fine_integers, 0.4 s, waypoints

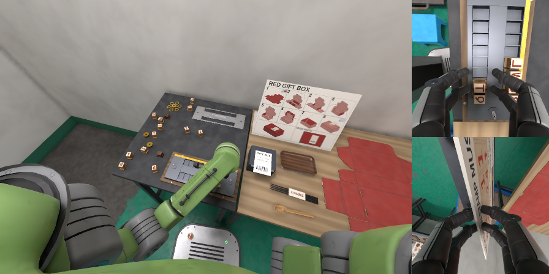R -18 -672 1117, -10 -36 -93, 98 14 -16, 0, tips 18 -7 146, 18 7 146, -18 7 146, -18 -6 146. L 339 26 879, 3 20 -98, 99 -15 0, 40, tips 18 28 147, 18 -28 147, -18 -27 146, -18 27 146. Base. Head 8 55. Camera 102 7 1554, 57 8 -82, 14 -99 0
-1775,-67240,111695,18982,22419,-5156,0,1821,-681,14559,1842,706,14586,-1842,735,14592,-1842,-631,14575,33940,2603,87929,-22721,-19607,-2373,4011,1845,2811,14683,1842,-2800,14668,-1842,-2717,14637,-1842,2682,14642,0,0,0,1403,9587

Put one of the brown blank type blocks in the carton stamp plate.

-1802,-67163,111890,18978,22435,-5240,54,1811,1733,13130,1742,-2891,12086,-1942,-2764,12296,-1942,3071,11774,39354,10933,89712,-17970,-24928,-1911,4024,1846,2821,14681,1842,-2810,14662,-1842,-2712,14608,-1842,2797,14642,-1,0,1,1403,9587
